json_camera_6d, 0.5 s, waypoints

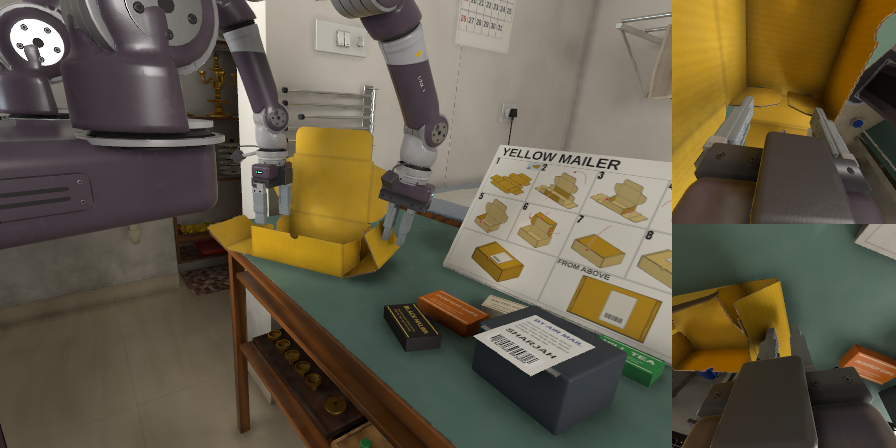R 121 25 766, -21 90 37, 87 34 -35, 20. L -149 -24 883, -3 95 30, -45 26 -85, 83. Base. Camera 328, 4 -95 -30
{"right": {"position": [0.121, 0.025, 0.766], "rotation": [0.448, -0.254, 0.857, 0.870, 0.344, -0.353], "gripper": 0.020}, "left": {"position": [-0.149, -0.024, 0.883], "rotation": [0.891, 0.162, -0.424, -0.453, 0.260, -0.853], "gripper": 0.083}, "base": [0.000, 0.000, 0.000]}

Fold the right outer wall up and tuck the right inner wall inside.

{"right": {"position": [0.052, 0.006, 0.798], "rotation": [0.447, -0.251, 0.858, 0.827, 0.482, -0.290], "gripper": 0.061}, "left": {"position": [-0.152, -0.010, 0.885], "rotation": [0.894, 0.165, -0.417, -0.448, 0.259, -0.856], "gripper": 0.084}, "base": [0.000, 0.000, 0.000]}
